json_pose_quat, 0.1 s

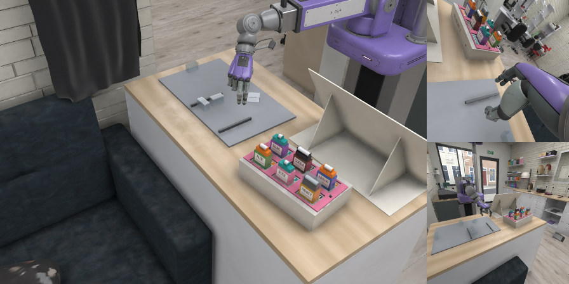R 645 4 1003, 6 2 -100, 72 69 6, 62, tips 15 9 122, 24 86 123, 6 86 123, -9 31 79, -18 32 70. Base. Camera 1454 959 1869, -44 -61 -65, -82 58 1
{"arm": {"position": [0.645, 0.004, 1.003], "rotation": [0.025, 0.390, 0.920, 0.020], "gripper": 0.062, "thumb": [0.015, 0.009, 0.122], "index": [0.024, 0.086, 0.123], "middle": [0.006, 0.086, 0.123], "ring": [-0.009, 0.031, 0.079], "little": [-0.018, 0.032, 0.070]}, "base": [0.000, 0.000, 0.000]}

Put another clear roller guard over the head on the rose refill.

{"arm": {"position": [0.632, -0.005, 0.998], "rotation": [0.037, 0.308, 0.951, 0.014], "ring": [-0.009, 0.031, 0.078], "little": [-0.018, 0.033, 0.070]}}
